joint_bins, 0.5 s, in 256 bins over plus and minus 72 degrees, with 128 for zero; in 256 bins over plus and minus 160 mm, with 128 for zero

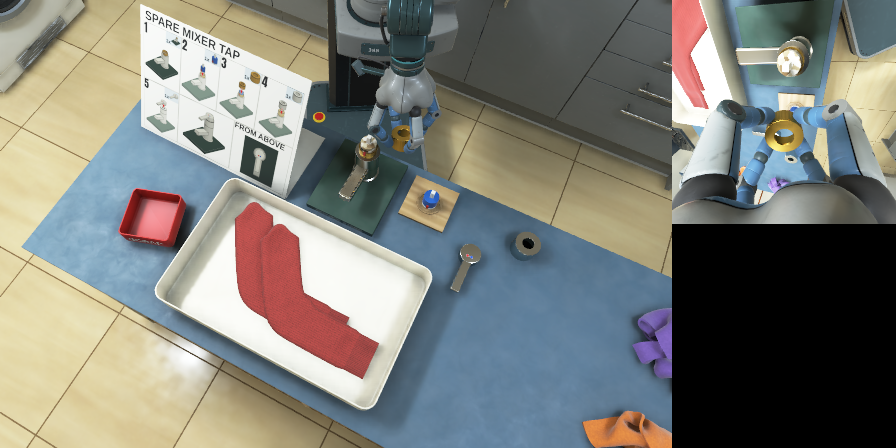R joints -93 119 23 86 -18 57 -116, 506 12 208, 28 5 -96, -26 97 -3, 41, tips 0 -30 156, 30 0 157, 0 30 157, -30 0 157. Torso joints 578. Base. Camera 1047 -143 1057, -39 1 -92, 4 100 0

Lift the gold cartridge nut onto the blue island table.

127 98 129 130 145 114 209 42 128 128 128 128 128 128 128 128 128 128 128 128 128 128 128 128
